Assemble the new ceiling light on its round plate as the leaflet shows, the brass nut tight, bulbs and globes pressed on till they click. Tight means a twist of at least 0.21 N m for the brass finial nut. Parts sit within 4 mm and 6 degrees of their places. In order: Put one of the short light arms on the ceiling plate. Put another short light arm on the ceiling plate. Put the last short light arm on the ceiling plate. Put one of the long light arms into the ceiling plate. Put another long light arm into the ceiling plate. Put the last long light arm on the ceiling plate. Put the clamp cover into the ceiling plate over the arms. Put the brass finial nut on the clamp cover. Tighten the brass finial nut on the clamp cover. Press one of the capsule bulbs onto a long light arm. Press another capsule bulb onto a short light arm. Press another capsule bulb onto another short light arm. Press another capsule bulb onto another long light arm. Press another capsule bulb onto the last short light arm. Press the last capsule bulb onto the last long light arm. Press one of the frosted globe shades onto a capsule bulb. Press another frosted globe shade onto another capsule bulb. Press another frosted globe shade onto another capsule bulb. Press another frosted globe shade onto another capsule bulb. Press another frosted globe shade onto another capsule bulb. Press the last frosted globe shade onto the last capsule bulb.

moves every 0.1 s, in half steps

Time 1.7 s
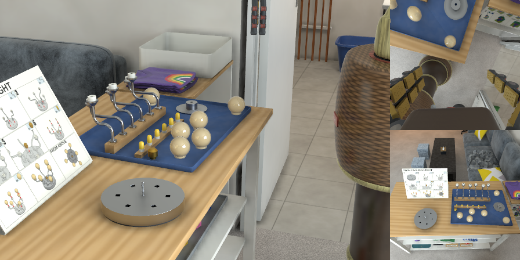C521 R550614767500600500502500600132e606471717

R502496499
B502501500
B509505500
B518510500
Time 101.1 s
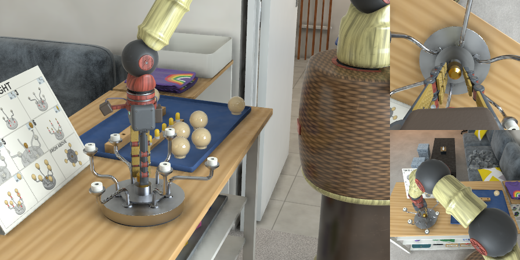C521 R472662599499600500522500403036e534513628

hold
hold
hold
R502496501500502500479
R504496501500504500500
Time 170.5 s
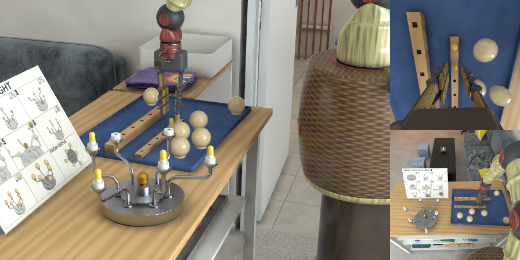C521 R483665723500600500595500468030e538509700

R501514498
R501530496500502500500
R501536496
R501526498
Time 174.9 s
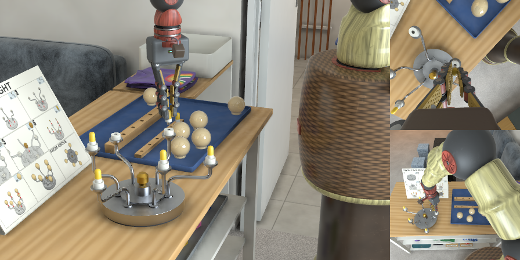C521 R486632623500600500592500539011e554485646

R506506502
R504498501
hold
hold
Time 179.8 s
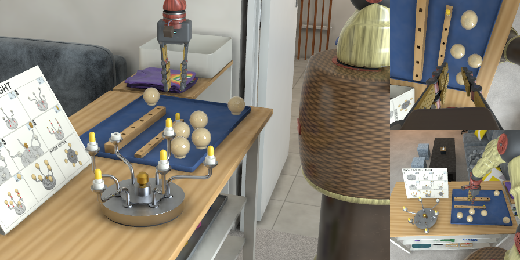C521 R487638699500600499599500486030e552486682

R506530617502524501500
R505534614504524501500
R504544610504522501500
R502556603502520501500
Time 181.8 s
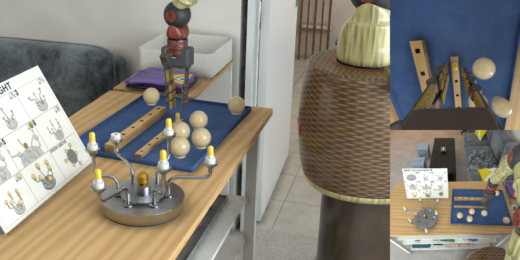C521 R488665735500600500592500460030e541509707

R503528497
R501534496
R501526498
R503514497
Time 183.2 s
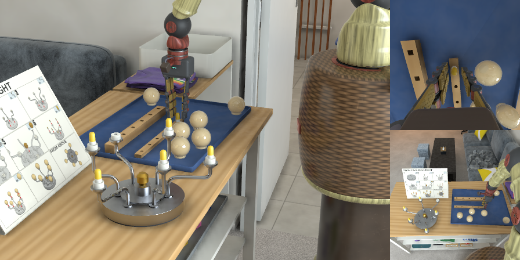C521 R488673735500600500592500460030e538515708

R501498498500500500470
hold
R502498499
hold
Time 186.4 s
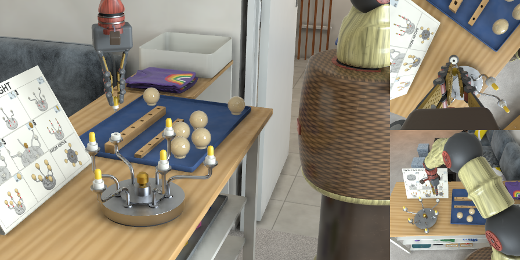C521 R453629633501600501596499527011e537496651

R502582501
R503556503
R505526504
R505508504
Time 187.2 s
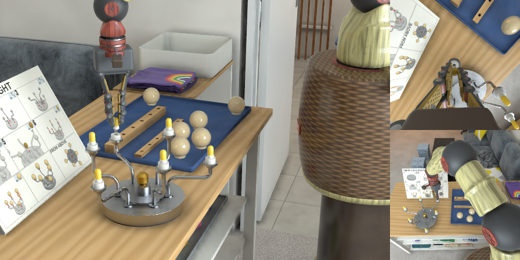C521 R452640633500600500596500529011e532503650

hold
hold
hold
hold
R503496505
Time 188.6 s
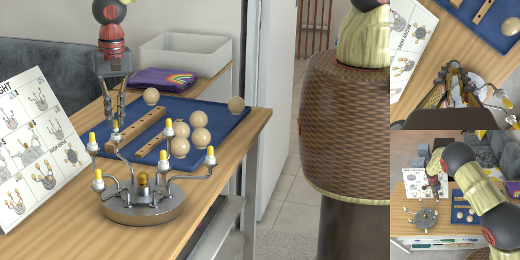C521 R452642634501600501596499528011e531505649

R503510503
R503512503
R503516503
R506522502
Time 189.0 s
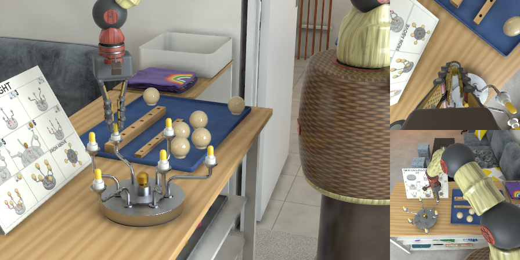C521 R452644634500600501596500528011e530506649

R510528501
R510534501
hold
hold
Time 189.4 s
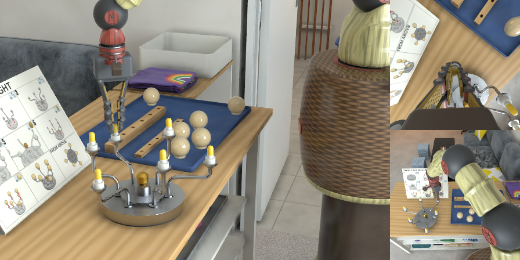C521 R452645634499600501596500528011e530507649

R511518499
R509506499
R506496500
R506490500
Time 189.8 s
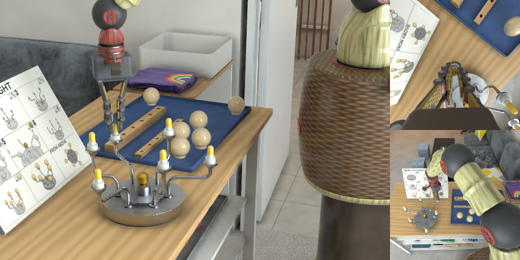C521 R452644634500600501596499528011e530507649

R508488502
hold
hold
hold
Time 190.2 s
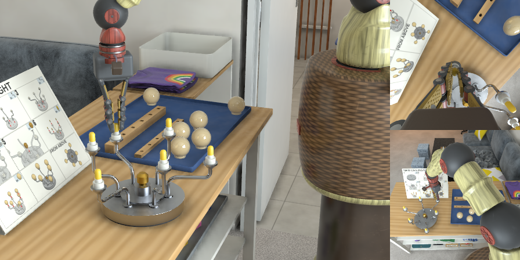C521 R452644634500600501596500528011e531506649

hold
R501494502501500498540
R501494502501500498540
R501494502500500500540
R501490502500500500540
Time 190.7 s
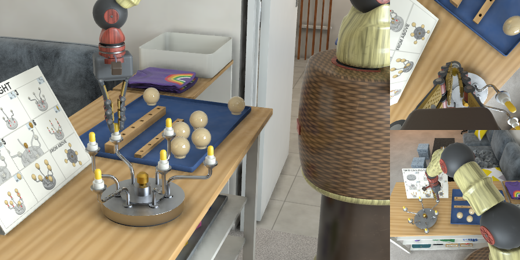C521 R452644634500600501596500528012e531506649

R503468503500500500540
R506446506500500500540
R521442519500502500540
R543456538499504498540
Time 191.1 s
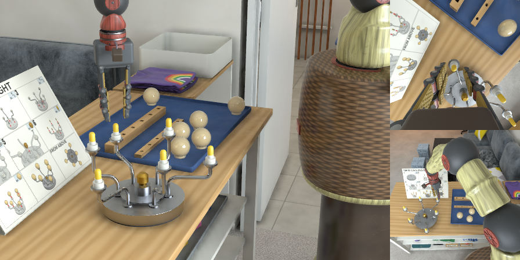C521 R454635635500600501596500527041e535499651

R567482562498510499533
R582506580500514500500
R593522587500514500500
R591526586500516500500
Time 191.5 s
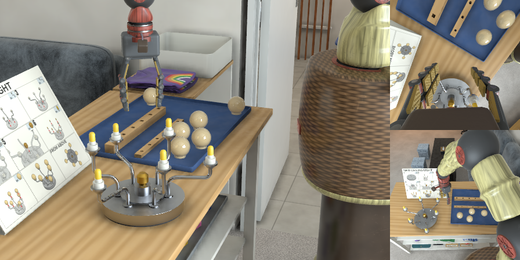C521 R470636651500600500598500519074e544491659

R589536584501516498500
R585548578501516498500
R571568568500514500500
R555580552500510500500
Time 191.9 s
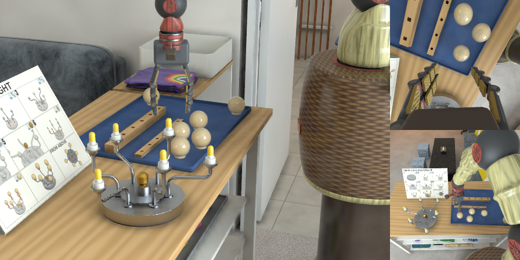C521 R487647668499600499600501507074e547491668

R533574529501506498500
R512556510
R503528503502502501500
R504506501
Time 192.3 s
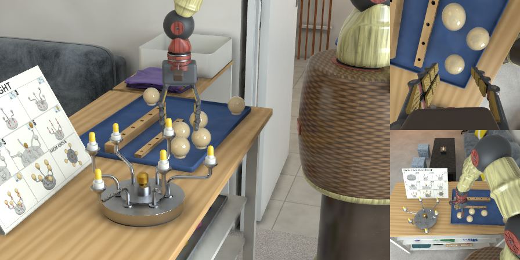C521 R491660672500600500600500504074e542498670

hold
hold
R502524501
R500550500
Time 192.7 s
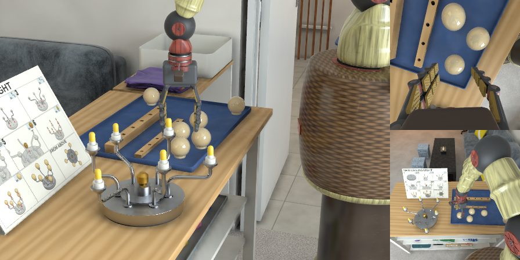C521 R491662672500600500600500504074e541500670

R502560501
R499550502
R504528501
hold
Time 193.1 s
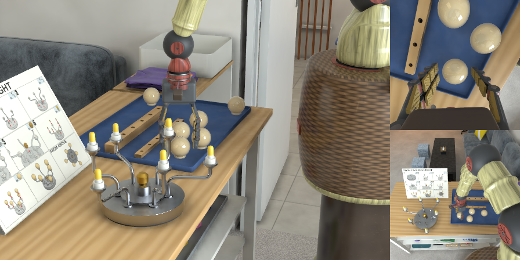C521 R491673671501600500600499504074e535508670

hold
hold
R501498502500500500471
R499500504
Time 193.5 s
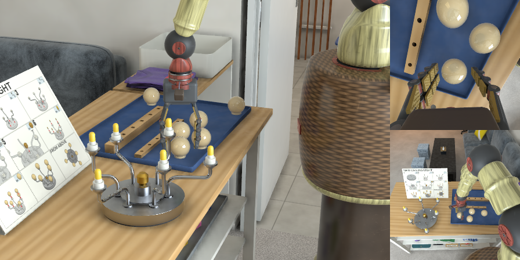C521 R492673671500600500600500504074e535508670

hold
hold
hold
hold
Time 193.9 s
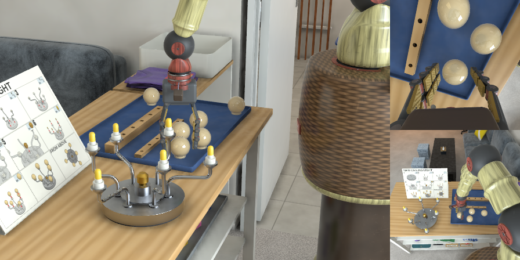C521 R491673672500600500600500504067e535508670

hold
R502494501
R502472501
R502446499500498500500
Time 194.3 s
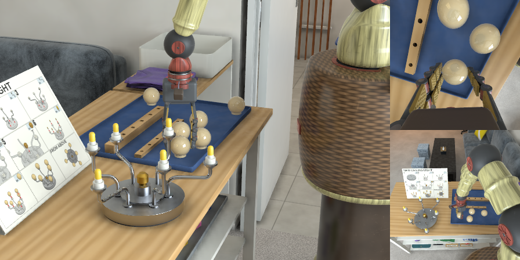C521 R491671672500600500600500504056e536506670

R497416489500494500500
R491398474500490500500
R480396450500488500500
R472408429499488498500
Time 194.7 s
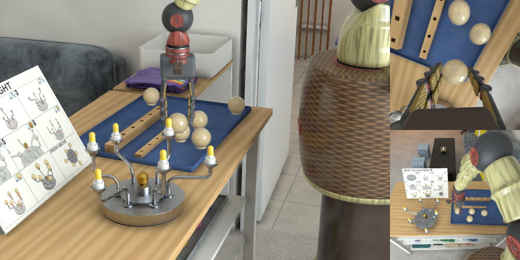C521 R489651666499600500600501510055e546493666

R464422412499486498500
R459432402498484499500
R458444397500482500500
R459450395498482499500
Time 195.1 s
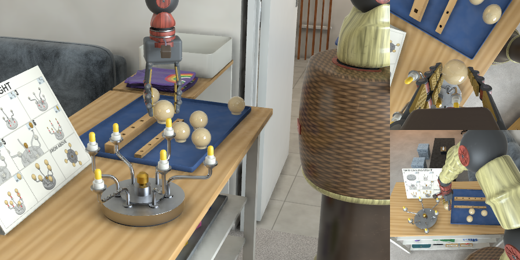C521 R480637645500600501598500521055e549488656

R459456395498482499500
R457458395498482501500
R458462393498480501500
R456462392498480501500
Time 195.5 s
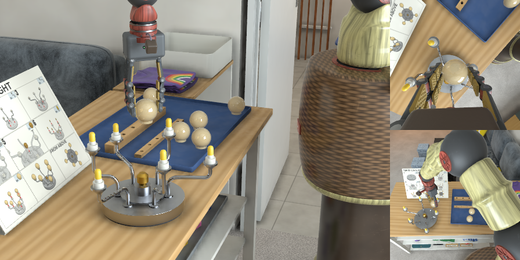C521 R471628621500600501594500535055e547490645

R458462393498482501500
R458462393498482501500
R456466392498482499500
R456472390500484500500
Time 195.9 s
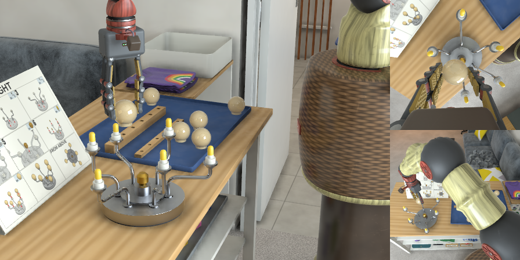C521 R461621597500600501588499548055e542495633

R456484390499486502500
R458500393498486501500
R465528410498488501500
R473552431498490501500
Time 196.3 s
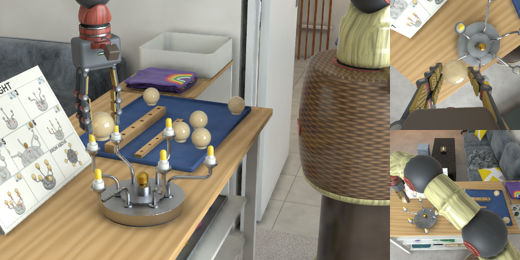C521 R451622573501600501582499557055e535509621

R485558462
R495546490497496503500
R503524505
hold
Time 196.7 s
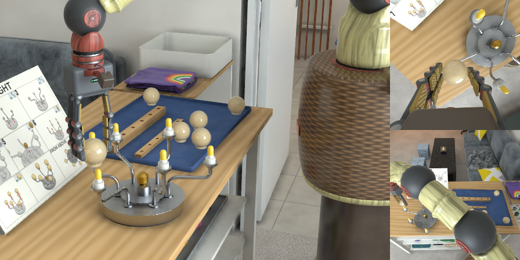C521 R449632568500600500580500560055e532517617

R503496503
hold
hold
hold
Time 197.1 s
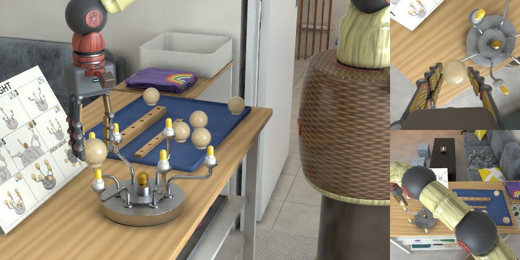C521 R449632568500600500580500560055e532518617

hold
hold
hold
hold
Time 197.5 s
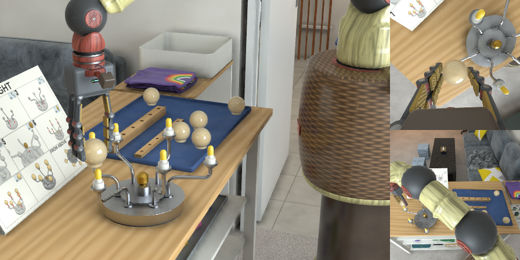C521 R449632568500600500580500560055e532518617

hold
R509500490494500494500
R516504482486500490500
R514516488488500492500
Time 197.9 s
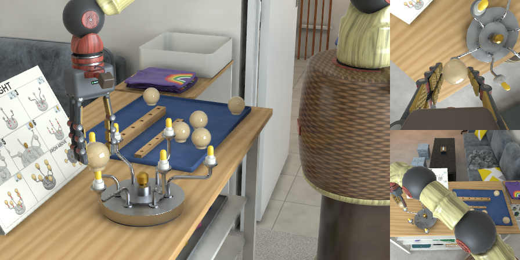C521 R451634565504600494580500560055e531519617

R507524498
R503528503
R501524502500498500500
R501516502500482500500
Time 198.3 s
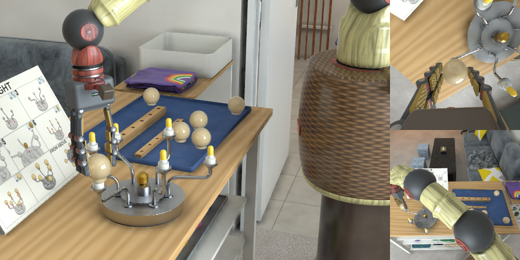C521 R451641565506600493579499561055e529523617

R501508502499460502500
R503502503499432502500
R506502502500410500500
R504502499500400500500
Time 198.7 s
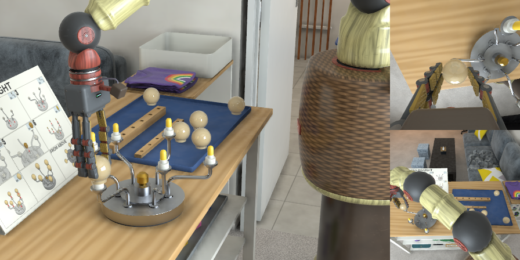C521 R451641565508600497535500594055e528526616

R504504501500404500500
R504504501500436500500
R506506502500472500500
R506506502
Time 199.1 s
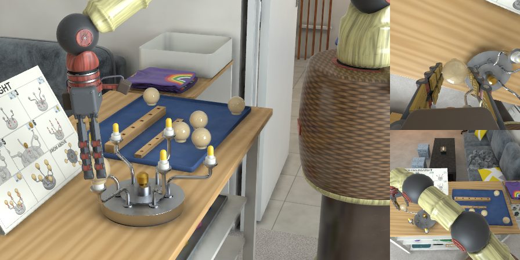C521 R450641565508600501496500600055e528528614

hold
hold
R506500502
R506496502499502498500
R506498502499518498500
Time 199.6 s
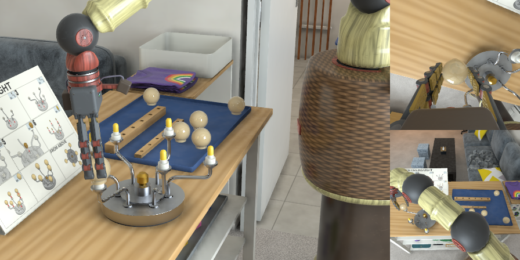C521 R451641564508600500496500600055e528528614

R507498504500542500500
R506496506500568500500
R506494506500590500500
R503496503500600500500
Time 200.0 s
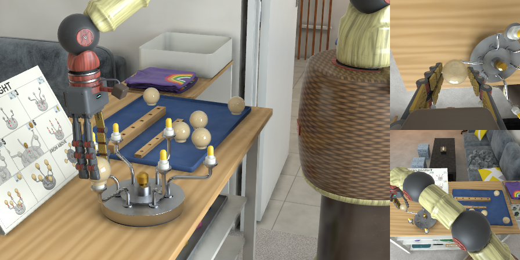C521 R451642565508600496543500590055e528526616

R503498503500602500500
R502496501498602499500
R502496501498600499500
R504494499500600500500
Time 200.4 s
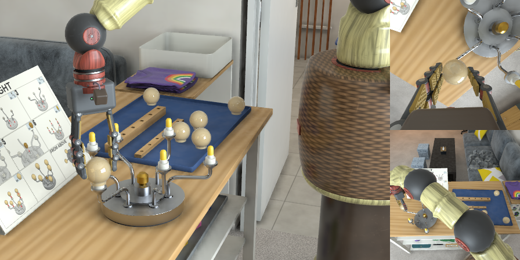C521 R451642565503600492594500535055e530522617

R506494500499594502500
R506496502499562502500
R504498501500528500500
R499498502
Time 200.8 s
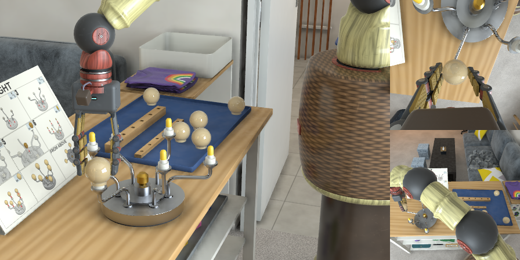C521 R451642565499600492599500487055e531520617

hold
hold
hold
R504502501
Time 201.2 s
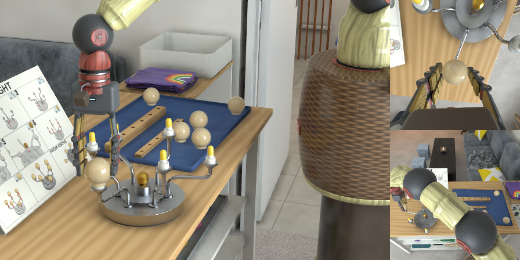C521 R451642565499600492599500487055e531520617

R504510501
R503518503
R505522504
R506530506
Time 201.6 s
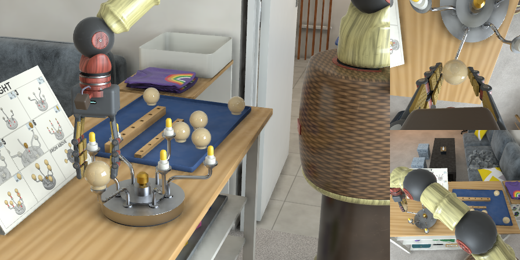C521 R451644565499600492599500487055e531522617

R508536507
R508536509
R508532509
R508518509501500498500
